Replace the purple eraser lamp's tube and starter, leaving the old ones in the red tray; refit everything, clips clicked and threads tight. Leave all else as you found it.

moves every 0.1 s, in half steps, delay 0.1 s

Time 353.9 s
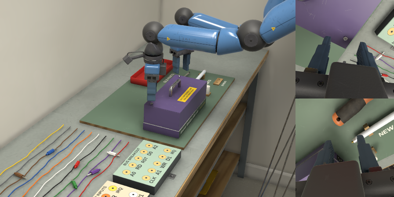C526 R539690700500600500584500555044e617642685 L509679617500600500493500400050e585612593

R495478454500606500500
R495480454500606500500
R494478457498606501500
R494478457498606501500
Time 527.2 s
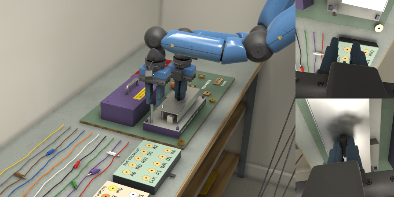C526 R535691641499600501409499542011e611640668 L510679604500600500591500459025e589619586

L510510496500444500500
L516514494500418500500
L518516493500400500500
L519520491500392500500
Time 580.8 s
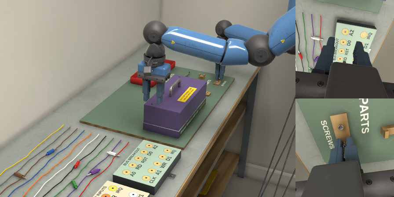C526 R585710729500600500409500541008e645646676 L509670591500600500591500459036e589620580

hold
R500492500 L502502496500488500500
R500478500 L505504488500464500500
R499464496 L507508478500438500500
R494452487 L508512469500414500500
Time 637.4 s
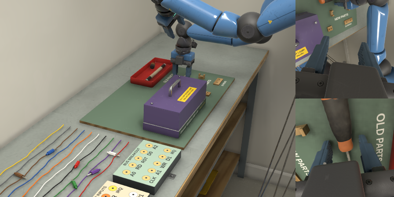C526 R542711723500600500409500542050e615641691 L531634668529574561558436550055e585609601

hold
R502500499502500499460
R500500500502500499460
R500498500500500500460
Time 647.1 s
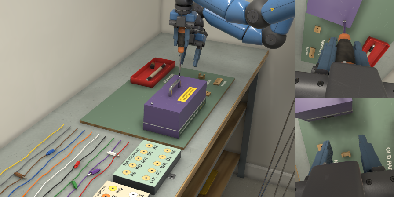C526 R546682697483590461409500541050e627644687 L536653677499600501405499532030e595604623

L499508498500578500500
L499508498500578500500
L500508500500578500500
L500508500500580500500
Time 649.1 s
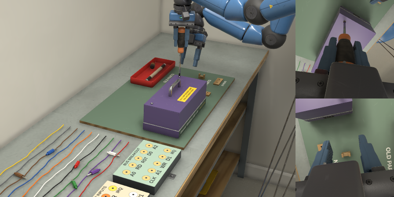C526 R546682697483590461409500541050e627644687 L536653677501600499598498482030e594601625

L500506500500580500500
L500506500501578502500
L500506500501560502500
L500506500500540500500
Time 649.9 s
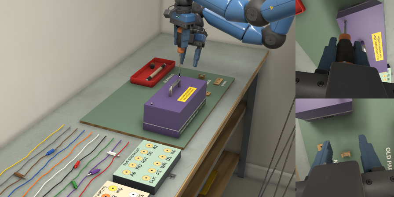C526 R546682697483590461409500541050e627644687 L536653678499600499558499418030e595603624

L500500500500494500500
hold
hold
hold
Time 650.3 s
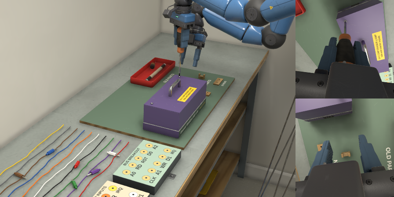C526 R546682697483590461409500541050e627644687 L536653678500600499558499418030e595602624

hold
L500486500500498500500
L499472496498490501500
L493476482498462501500
L486488469500432500500
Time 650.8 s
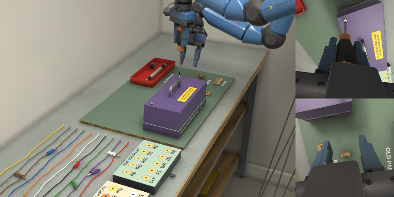C526 R546682697483590461409500541050e627644687 L536650677499600498560499420030e595602625

L482496458501410502500
L479498452501398502500
L481500451501396502500
L479500452501394502500
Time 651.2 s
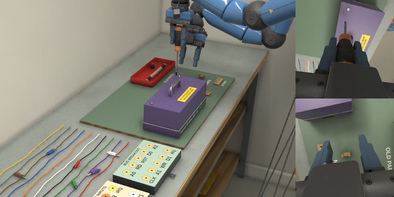C526 R546682697483590461409500541050e627644687 L532649669499600499596500473030e593605620

L479500452501394502500
L479498452500394503500
L481500451498394501500
L479500452501394502500
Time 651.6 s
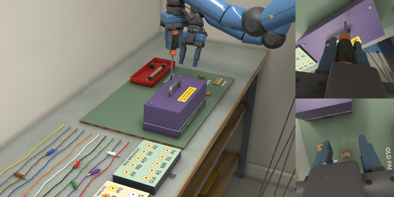C526 R546682697483590461409500541050e627644687 L527649658499600499586502551030e592608614

L479498452503394503500
L481500451501394502500
L481500451501394502500
L479498452501394502500
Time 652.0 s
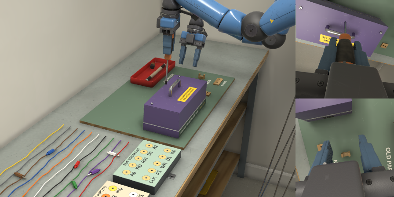C526 R546682697483590461409500541050e627644687 L522649647499600499521501598030e590611608

L479498452501394502500
L479500452503394500500
L479500452503394500500
L479498452501394502500
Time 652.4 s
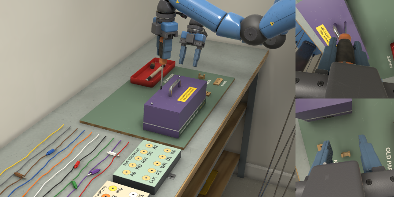C526 R546682697483590461409500541050e627644687 L518649636499600499443500582030e588611603

L479498452501394502500
L479500452501394502500
L480500453501396502500
L482498455501400502500
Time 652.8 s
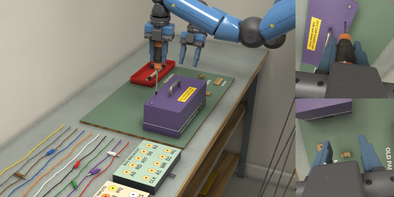C526 R546682697483590461409500541050e627644687 L513649625498600500401498515030e586612598

L484498463501418502500
L489498475501440502500
L495498486500468500500
hold
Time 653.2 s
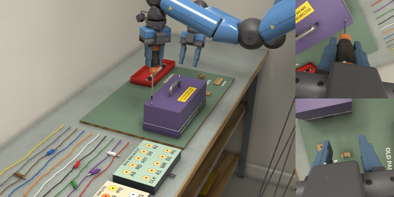C526 R546682697483590461409500541050e627644687 L509649617498600500411498454030e584611594

L501498502500500500500
hold
L500500500
hold
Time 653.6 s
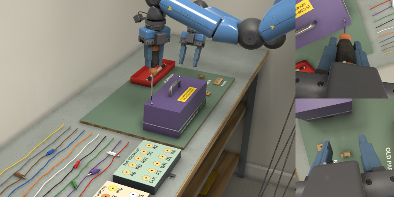C526 R546682697483590461409500541050e627644687 L509649617498600500413498450030e584611593

L503504500500502500500
L504512502500508500500
L504518502500512500500
L500514500500512497500
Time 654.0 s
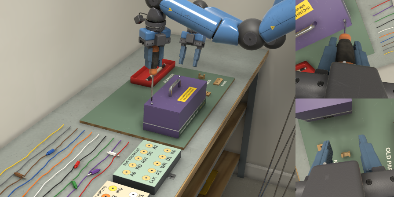C526 R546682697483590461409500541050e627644687 L509651617498600500412498452030e584612593

L497508500502512496500
L497506500502514499500
L499506498500516500500
L502508499500520500500
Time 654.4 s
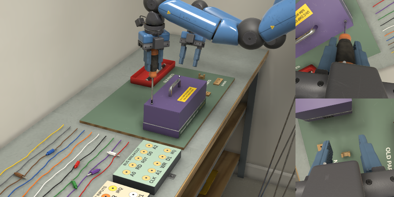C526 R546682697483590461409500541050e627644687 L509653617500600501408500461030e584611593

L502510499500536500500
L499510498499560498500
L499508498499574498500
L500508497500578500500
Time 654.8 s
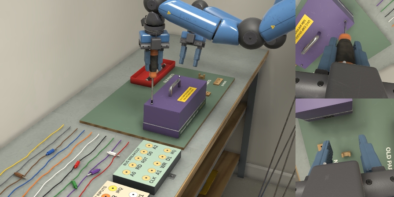C526 R546682697483590461409500541050e627644687 L509653617500600501401500490030e583611593

L500508497498578501500
L499508498498578501500
L499508498498578501500
L499508498500580500500
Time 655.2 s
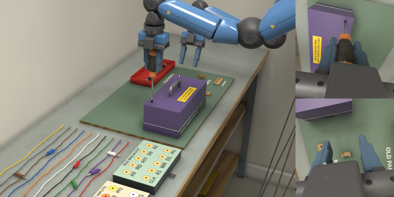C526 R546682697483590461409500541050e627644687 L509653617501600500412500547030e583610593

L499508498500570500500
L499508498498548501500
L499508498498534501500
L499508498500530503500
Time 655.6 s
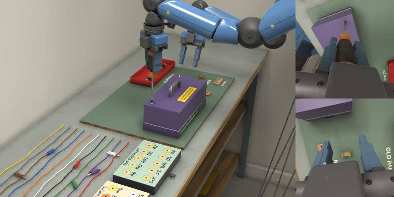C526 R546682697483590461409500541050e627644687 L509653617501600500443500582030e583610593

L499508498500528503500
L497508500500528500500
L497508500500530500500
L497508500500530503500
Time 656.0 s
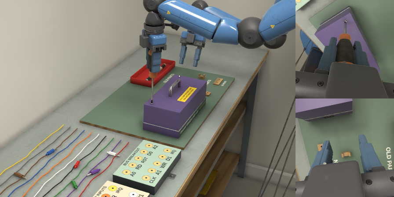C526 R546682697483590461409500541050e627644687 L509653617501600500461500592030e583610593

L497508500500530503500
L500508500500530500500
L500508500500530500500
L500508500500530500500
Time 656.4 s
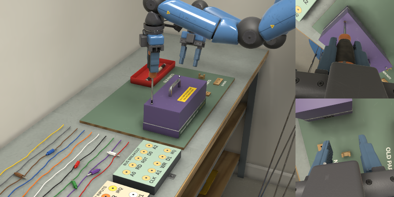C526 R546682697483590461409500541050e627644687 L509653617500600500480500598030e583610593

L500508500500530500500
L500508500500530500500
L500508500500530500500
L500508500500530500500
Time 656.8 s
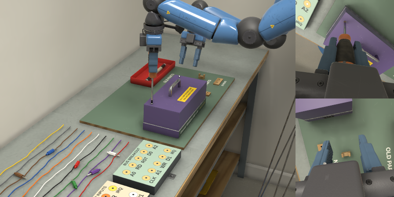C526 R546682697483590461409500541050e627644687 L509653617500600500499500600030e583610593

L500508500500530500500
L500508500500532500500
L500508500500532500500
L502508499500532500500
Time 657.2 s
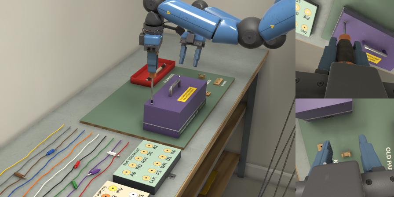C526 R546682697483590461409500541050e627644687 L509653617500600500519500598030e583610593

L502508499500532500500
L500508500499532498500
L499500498500492500500
hold
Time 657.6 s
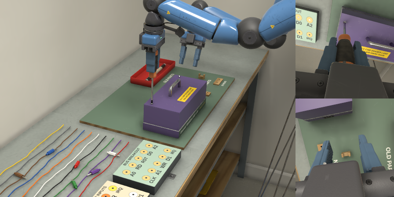C526 R546682697483590461409500541050e627644687 L509653617500600500538500593029e583610593

hold
hold
hold
R499478496495504507500 L500484503
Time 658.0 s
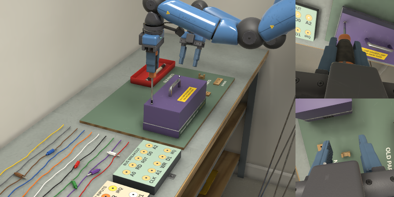C526 R546682697483590461409500541050e627644687 L509653617500600500530499595029e583611593

R498452489490508516500 L502472509503502500500
R496426483484512524500 L512474526509506495500
R493406477481516530500 L522484547515510492500
R493396477479518534500 L532494573522514492500
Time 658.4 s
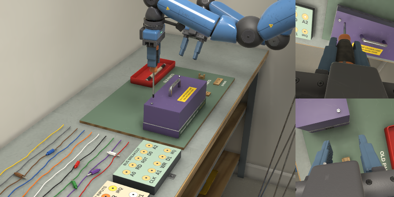C526 R544669695467583455413492548050e630645685 L510649621502600505533494594029e583610594

R496400477478518533500 L539500591527516492500
R496420483480514526500 L542504596527518492500
R495444488486508517500 L541504599527518492500
R496472493492504509500 L541506599530516492500
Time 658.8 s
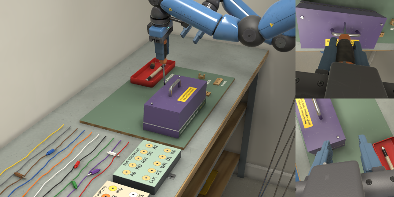C526 R544650690445567450422481560050e636646683 L519649641510597523544474586029e585610598

L540504598532516494500
L540504598530516495500
L540502598530516495500
L542502596531516496500
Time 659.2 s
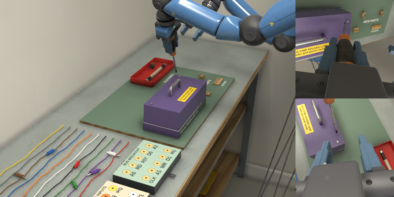C526 R543648690443565449423481561050e637646682 L528650663519588543552454572029e587611602

L538500592528514499500
L531500572523510499500
L520500547516506500500
L508500522508502501500
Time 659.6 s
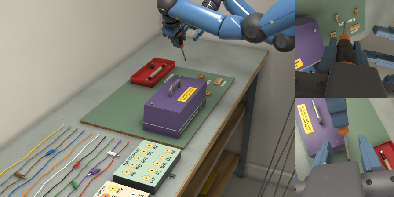C526 R543648690443564449423481561050e637646682 L535651681525579556557441557029e590611607

hold
hold
hold
R495508494
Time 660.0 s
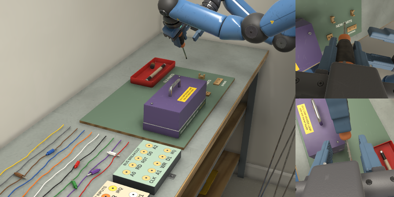C526 R543648690443565449423481561050e637646682 L536651682525577558557439555029e590611608

R485518489
R479526482501498502500
R475528477
R477526477498500501500
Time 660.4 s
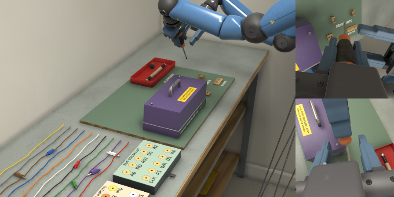C526 R539652687443564449423480560050e637646682 L536651682525577558557440555029e590611608

R484518485
R493510492
R499502498
hold
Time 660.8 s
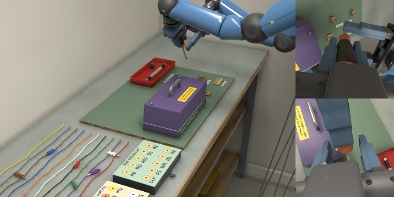C526 R536656684443564448423480561050e637646681 L536651682525577558557440555029e590611608

R500498500
R500498500500500500460
R500500500500500500460
R500500500500500500460
hold
R502498499500500500460
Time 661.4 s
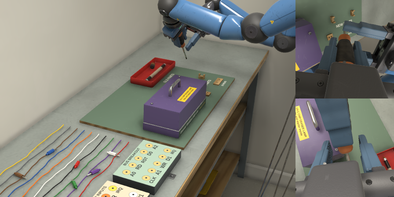C526 R536656684443564448423480561046e637646681 L536651682525577558557440555029e590611608

R502498499500500500469
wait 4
L500500500500500500521
hold
hold
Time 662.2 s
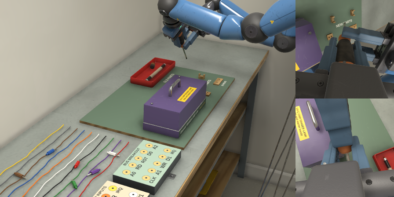C526 R536656684443564449423480561027e637646681 L536651682526577558557439555029e590611608

hold
hold
hold
R504508507 L499492496
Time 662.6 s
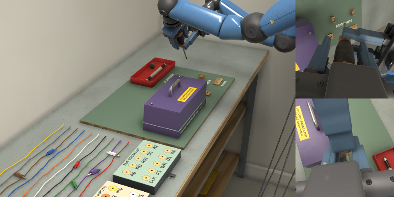C526 R536656684443564448423480561027e637646681 L536651682526577558557439555050e590611608

R509522519 L494478484
R515540532506500495500 L488460471
R520558544515498487500 L483444459
R518566554521496482500 L482444458
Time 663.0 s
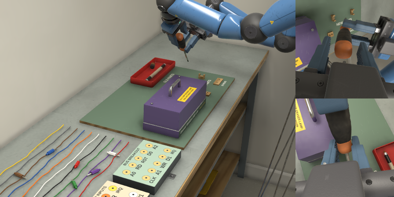C526 R539663689445567450422481560027e638646681 L534644678525577558557440555050e589611606

R513568558526496478500 L487458466
R507566560529496475500 L492476478
R504564563530496474500 L496490493
R501562562529496475500
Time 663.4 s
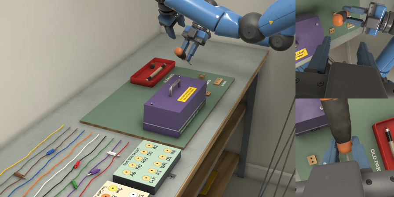C526 R541678702460584464417484553027e634645684 L531636671525577558557440555050e587610603

R500562564527496473500
R501562562527494473500
R500562558527494473500
R502566548527494473500
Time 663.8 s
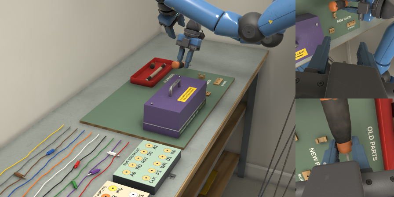C526 R541692716480596481412491547027e624644689 L531636671526577558557440555050e586609603

R505572536527494473500
R503564521521496479500
R504546510515498487500
R503530503508498493500
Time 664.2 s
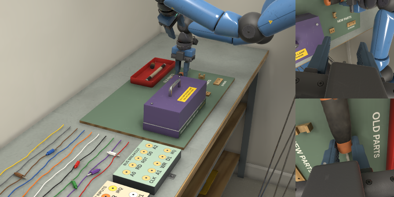C526 R542707723498600498410499543027e616641691 L531636671526577558557440555050e586609603

R502522499
R500514500
R500506500
hold
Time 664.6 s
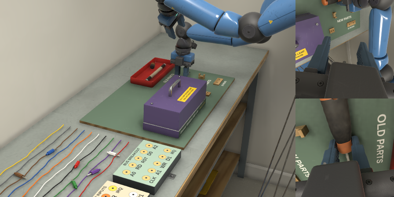C526 R542711723500600500409500542027e614641691 L531636671526577558557439555050e586609603

hold
R500500500500500500530
hold
hold
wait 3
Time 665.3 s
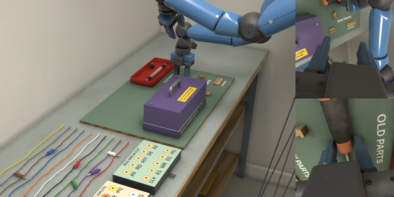C526 R542712723500600500409500542042e614641691 L531636671526577558557439555050e586609603

hold
hold
R502486499
R502464499
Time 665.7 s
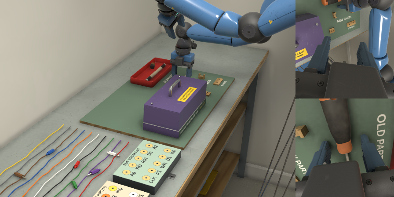C526 R542711723500600500409500542057e614641691 L531636671526577558557439555050e586609603

R500438500
R500414500
R502400499
R502396499
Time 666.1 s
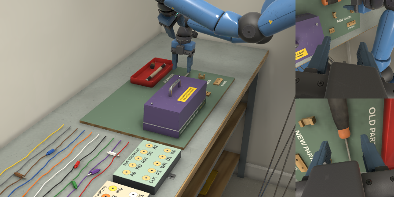C526 R542696723500600500409500542057e615641691 L531636671526577558557439555050e586609603

R500406500
R500430500
R500458500
R500484500
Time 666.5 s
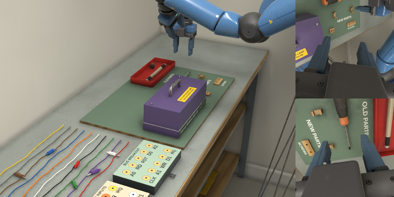C526 R542678723500600500409500542057e613640692 L531636671526577558557439555050e586609603

R500496500
hold
hold
hold
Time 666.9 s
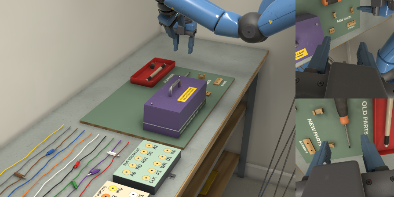C526 R542677723500600500409500542057e612640692 L531636671526577558557439555050e586609603

hold
hold
hold
hold
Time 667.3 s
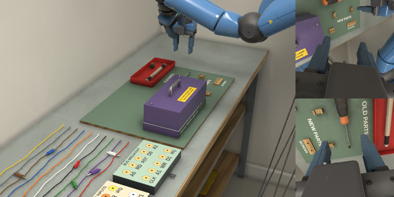C526 R542677723500600500409500542057e612640692 L531636671526577558557439555050e586609603

done
